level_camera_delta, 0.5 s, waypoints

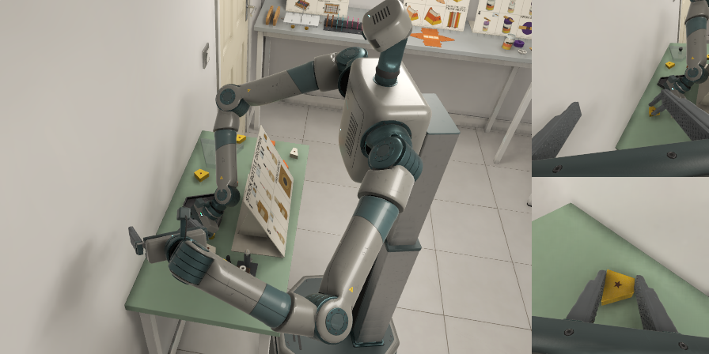R -249 1318 1072, -67 67 -31, -42 0 91, 46. L -217 891 782, -41 48 78, 91 12 40, 128. Base. Camera 1350, 3 67 74, 100 -5 0

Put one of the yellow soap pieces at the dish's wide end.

R499470501500499500494 B500500500
